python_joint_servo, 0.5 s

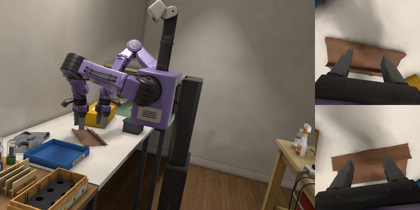R joints 128 22 36 127 -67 -46 50, 368 -108 78, 3 4 -100, -72 69 0, 65. L joints 103 11 60 92 -53 -72 -41, 456 -16 77, -5 -5 -100, 73 -69 0, 65. Torso joints 764. Base. Camera -146 1205 554, 15 -96 -22, -97 -19 17
right.servo_j([2.234, 0.381, 0.632, 2.221, -1.176, -0.803, 0.867])
right.gripper.move(0.065)
left.servo_j([1.799, 0.191, 1.050, 1.600, -0.919, -1.253, -0.720])
left.gripper.move(0.065)
torso.move(0.764)
base.move(0.000, 0.000, 0.000)

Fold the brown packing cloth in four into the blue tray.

right.servo_j([2.102, 0.283, 0.604, 2.120, -1.295, -0.722, 0.923])
right.gripper.move(0.069)
left.servo_j([1.676, 0.179, 1.054, 1.556, -0.978, -1.180, -0.760])
left.gripper.move(0.069)
